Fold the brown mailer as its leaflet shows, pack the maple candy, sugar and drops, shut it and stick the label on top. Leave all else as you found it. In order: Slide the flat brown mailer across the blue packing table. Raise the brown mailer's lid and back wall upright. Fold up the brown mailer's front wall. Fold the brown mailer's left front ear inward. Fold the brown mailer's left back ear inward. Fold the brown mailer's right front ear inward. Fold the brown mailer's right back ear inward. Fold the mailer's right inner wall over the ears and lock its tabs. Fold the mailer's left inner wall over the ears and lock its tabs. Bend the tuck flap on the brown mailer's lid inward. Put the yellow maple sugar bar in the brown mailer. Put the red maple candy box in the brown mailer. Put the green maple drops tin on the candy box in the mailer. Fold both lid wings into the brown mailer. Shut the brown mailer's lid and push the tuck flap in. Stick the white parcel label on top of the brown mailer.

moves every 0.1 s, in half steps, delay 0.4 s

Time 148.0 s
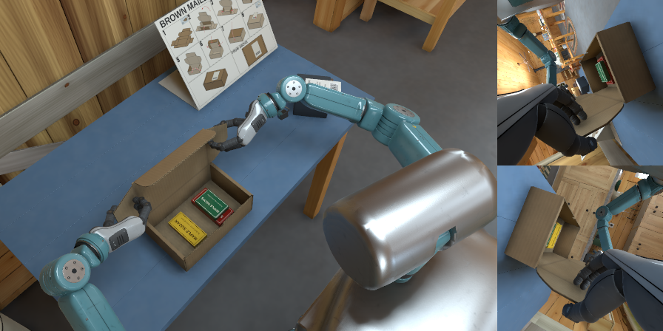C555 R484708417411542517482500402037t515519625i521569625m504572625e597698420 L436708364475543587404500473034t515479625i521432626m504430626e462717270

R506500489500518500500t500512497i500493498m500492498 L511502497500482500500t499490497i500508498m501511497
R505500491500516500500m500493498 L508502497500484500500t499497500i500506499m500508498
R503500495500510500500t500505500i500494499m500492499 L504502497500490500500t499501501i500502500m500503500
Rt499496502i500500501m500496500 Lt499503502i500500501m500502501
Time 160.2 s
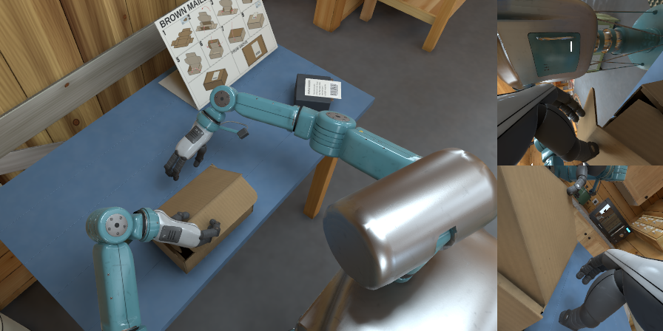C555 R461733406478597488431476432060t515509624i521584626m504584626e553690406 L476710357529567568409497541048t514486624i521423625m504423625e456707277

R500500482 L498512508506514514500
L497514510507516517500
R500500500 L499512511507516517500e491480509
L496514512508514515500e486476504
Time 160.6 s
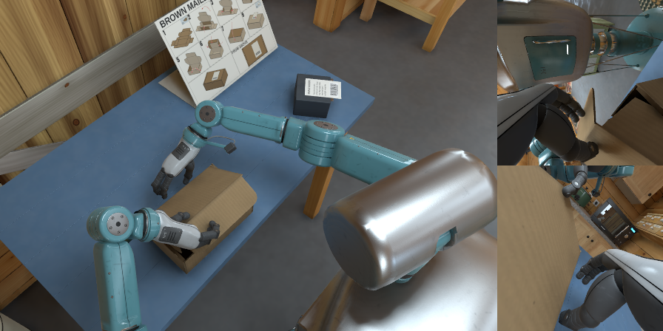C555 R456735394482597484431476431060t515509624i521584626m504584626e546690399 L476711357529567568411492545047t514486624i521423625m504424625e456707277

L490520515506512514500e494482508
L483524520503510511500e501492516
L476526524500500500500
L474528524498494495500t501500500
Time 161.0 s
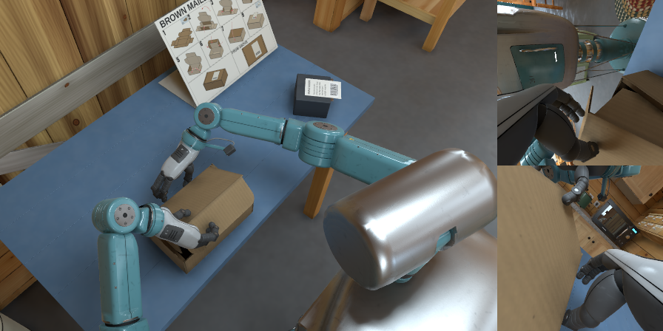C555 R456735392483597483431476431060t515509624i521584626m504584626e546690398 L476714359529567568418480554048t514486624i521423625m504424625e455704280

L483526516498494495500
L495522506500498500500
R500500500500498500500 L506524497502504505500
L510524494504506509500
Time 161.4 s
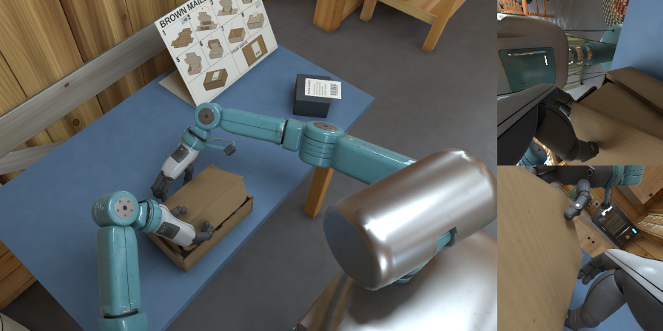C555 R456735393483597483431476431060t515509624i521584626m504584626e546690399 L472718363529567568421476557048t514485624i520421625m504424625e454702282

L509516496
hold
hold
L506500510497494494500m500501500
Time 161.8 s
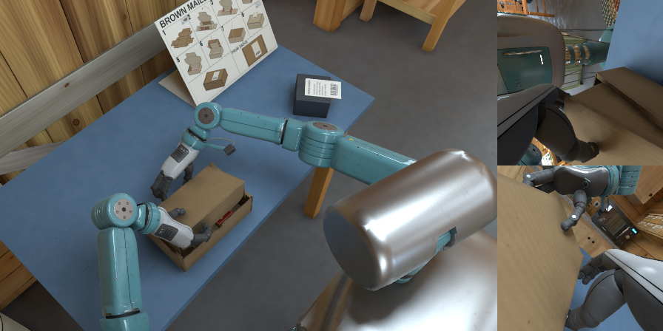C555 R456734393483597483432476431060t515509624i521584626m504584626e546690398 L472723363529567568422475558051t514487624i521421626m504422625e455703283

L512500515493488487500t501499500i500501500
L516500513491484482500t500501500i499500500m499500500
L517502507491482479500i500499500m500499500
Rt502501500 L517506502493484483500t501502500i500499500m500499500
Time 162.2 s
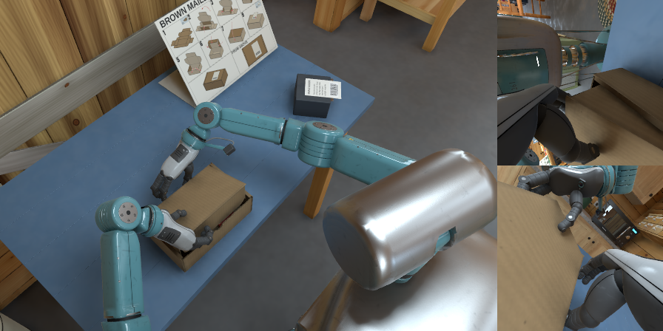C555 R456734393483597483432476431060t515509624i521584626m504584626e546690398 L472724363528567569423473558052t514488624i521420626m504422625e456704281

Ri501501499 L516512499494488486500t502501500i500498500m500498500
L515514497497494489500t502502501i500496500m500496500
Rt503502501 L514516496497496494500t503507501i500491500m500489500
Ri501501500 L514516496498496495500t504513501i500487500m500485500
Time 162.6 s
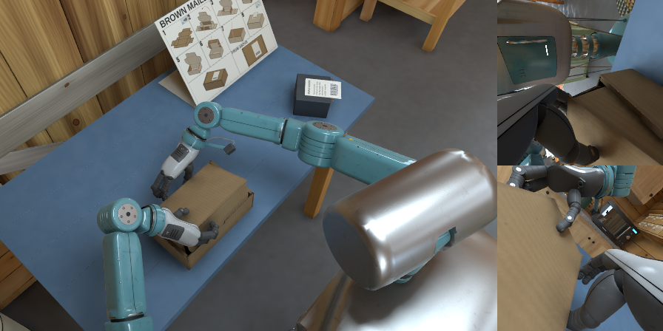C555 R456734393483597483432476431060t513508624i521583626m504584626e546690398 L475723364528567569414486549057t512491624i521419626m504420626e457706282

Ri500502501 L512518495497496494500t505512500
Rt503502500 L508520497t506510499
L504520497497498496500t508505499
Rt502502500i500497500m500499500 L501520498497498496500
